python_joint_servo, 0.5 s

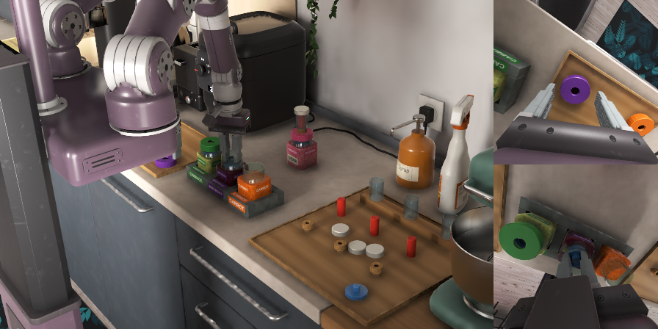R joints -35 58 20 82 -1 19 1, 409 53 102, 1 0 -100, 57 -82 1, 20. L joints 20 67 13 108 1 -7 0, 349 294 47, -1 0 -100, -36 93 0, 76. Torso joints 965. Base. Camera -495 -1311 914, 51 73 -46, 81 -59 -5
right.servo_j([-0.608, 1.020, 0.345, 1.435, -0.015, 0.335, 0.016])
right.gripper.move(0.020)
left.servo_j([0.347, 1.165, 0.227, 1.879, 0.018, -0.119, 0.003])
left.gripper.move(0.076)
torso.move(0.965)
base.move(0.000, 0.000, 0.000)

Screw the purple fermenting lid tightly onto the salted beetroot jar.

right.servo_j([-0.609, 1.019, 0.345, 1.436, -0.023, 0.335, 0.024])
right.gripper.move(0.017)
left.servo_j([0.344, 1.230, 0.234, 1.821, 0.013, -0.134, 0.010])
